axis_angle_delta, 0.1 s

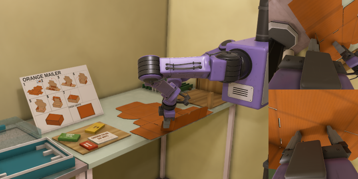R 548 -39 836, 8 4 -100, 45 -89 0, 92. L 430 136 868, 27 -24 -93, 71 -61 36, 0. Base. Camera -596 1466 1554, 65 -70 -29, -73 -69 1

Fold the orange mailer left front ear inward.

right position: -0.1 -0.1 -1.0; rotation: -0.85 0.37 0.37 0.2; gripper: 9.2
left position: 2.8 -2.9 0.6; rotation: -0.47 0.88 -0.12 4.2
base: 0.0 0.0 0.0
